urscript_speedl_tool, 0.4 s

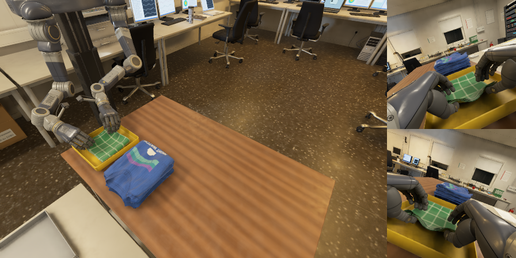R -494 671 633, 55 83 6, 70 -42 -57, 23, tips 15 28 124, 21 66 125, 4 66 125, -13 66 122, -28 68 109. L -433 671 709, 5 83 -55, -71 42 57, 25, tips 15 -27 124, 21 -67 125, 4 -67 125, -13 -68 122, -28 -70 109. Base. Camera 1514, 1 68 73, 100 -1 0

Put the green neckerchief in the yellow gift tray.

speedl(in_tool([0.003, -0.002, -0.006, 0.05, 0.00, 0.02]), a=5) # right
rq_move(154) # right
set_thumb([0.000, -0.015, 0.000]) # right
set_index([0.000, 0.012, 0.000]) # right
set_middle([0.000, 0.014, 0.000]) # right
set_ring([0.000, 0.015, 0.000]) # right
set_little([0.002, 0.013, 0.000]) # right
speedl(in_tool([0.003, 0.001, -0.006, -0.05, -0.01, -0.02]), a=5) # left
rq_move(154) # left
set_thumb([0.000, 0.013, 0.000]) # left
set_index([0.000, -0.011, 0.000]) # left
set_middle([0.000, -0.013, 0.000]) # left
set_ring([0.000, -0.013, 0.000]) # left
set_little([0.000, -0.011, 0.000]) # left
set_base([0.000, 0.000, 0.000])
